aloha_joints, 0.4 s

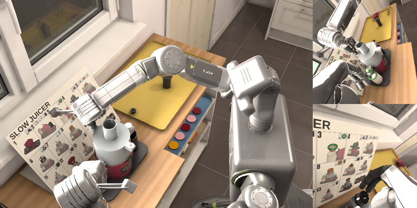R joints 126 -6 -125 54 105 -103 124, 583 -58 1022, 0 -1 -100, 21 -98 1, 34, tips 15 22 124, 24 71 125, 6 72 125, -10 42 60, -21 39 54. L joints 102 49 -48 82 114 -107 -31, 460 261 1154, 0 -1 -100, -20 98 -1, 32, tips 15 -23 124, 24 -70 125, 6 -70 125, -10 -40 66, -22 -39 59. Torso joints 221. Base. Camera 261 667 1957, 8 -67 -74, -99 -13 0
[1.783, 0.859, -0.838, 1.427, 1.988, -1.861, -0.545, 0.33, 0.015, -0.023, 0.124, 0.024, -0.070, 0.125, 0.006, -0.070, 0.125, -0.010, -0.040, 0.066, -0.022, -0.039, 0.059, 2.202, -0.107, -2.174, 0.945, 1.839, -1.799, 2.156, 0.36, 0.015, 0.022, 0.124, 0.024, 0.071, 0.125, 0.006, 0.072, 0.125, -0.010, 0.042, 0.060, -0.021, 0.039, 0.054, 0.221, 0.000, 0.000, 0.000]

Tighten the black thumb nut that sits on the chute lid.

[1.784, 0.858, -0.838, 1.424, 1.987, -1.863, -0.546, 0.33, 0.015, -0.023, 0.124, 0.024, -0.070, 0.125, 0.006, -0.070, 0.125, -0.010, -0.040, 0.066, -0.021, -0.039, 0.059, 2.270, 0.209, -2.026, 1.447, 1.534, -1.387, 1.662, 0.35, 0.015, 0.021, 0.124, 0.023, 0.071, 0.125, 0.007, 0.072, 0.125, -0.010, 0.040, 0.065, -0.021, 0.039, 0.057, 0.220, 0.000, 0.000, 0.000]
